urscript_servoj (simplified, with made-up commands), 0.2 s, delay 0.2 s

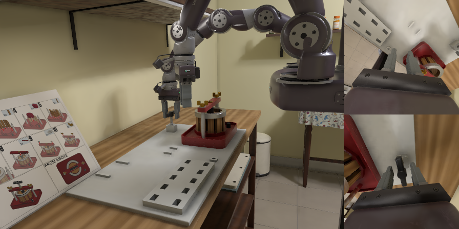R joints -10 61 16 57 0 47 99, 577 -100 935, 0 1 -100, 100 0 0, 47. L joints -7 12 33 103 0 32 -141, 405 144 1050, 1 0 -100, 53 -85 1, 30. Torso joints 815. Base. Camera 80 936 1222, 42 -88 -24, -91 -42 -5
right: servoj([-0.1672, 1.0564, 0.2784, 0.9881, 0.0079, 0.8161, 1.7291])
right: rq_move(128)
left: servoj([-0.1279, 0.2026, 0.5683, 1.7973, 0.0057, 0.5652, -2.4550])
left: rq_move(174)
set_torso([0.815])
set_base([0.000, 0.000, 0.0000])

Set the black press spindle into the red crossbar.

right: servoj([-0.1657, 1.0579, 0.2821, 0.9894, 0.0112, 0.8050, 1.7252])
set_base([0.000, 0.000, -0.0005])
